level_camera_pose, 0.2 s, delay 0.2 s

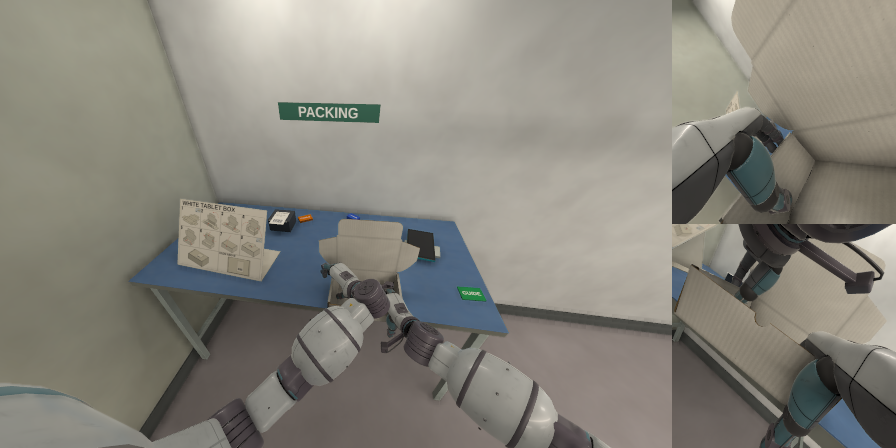R 188 759 493, -5 92 40, -11 -40 91, 119, tips 21 -14 151, 30 126 155, 6 130 154. L -1 691 570, -26 90 35, 55 44 -72, 73, tips 9 -16 152, 30 -109 155, 6 -110 154. Base. Head 17 36. Camera 1550, 0 58 81, 100 0 0
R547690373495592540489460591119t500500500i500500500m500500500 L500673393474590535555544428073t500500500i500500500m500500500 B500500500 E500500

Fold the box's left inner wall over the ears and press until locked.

R547694372496594534489466593107i500487503m500489503 L500673393474590535554543428082t512509501
